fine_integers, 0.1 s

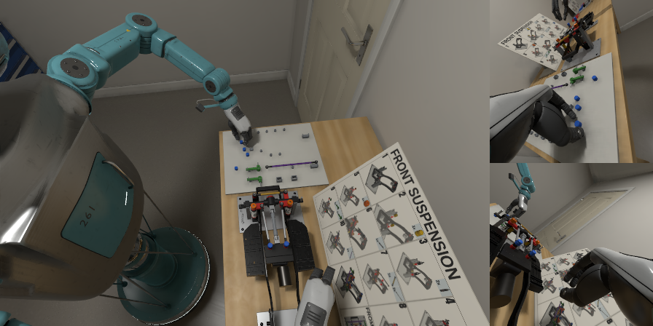R 631 -145 145, 35 45 -82, 29 79 55, 12, tips 15 33 124, 21 60 125, 4 60 125. L 433 340 27, 0 0 -100, -75 66 0, 10, tips 15 -29 124, 16 -65 125, 7 -43 74. Base. Camera 507 -228 732, -7 55 -83, 100 4 -6
63090,-14453,14505,5531,27162,7699,1209,1480,3282,12427,2145,5968,12514,412,6014,12500,43312,33993,2737,13003,-28561,-27,1041,1519,-2857,12410,1551,-6450,12522,669,-4346,7394,0,0,0

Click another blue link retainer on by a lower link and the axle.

63092,-14452,14506,5529,27161,7701,1189,1497,3286,12377,2150,5988,12520,413,6033,12509,43336,33991,2259,13013,-28567,-25,1047,1535,-2852,12407,1544,-6473,12522,664,-4321,7362,-3,-1,0
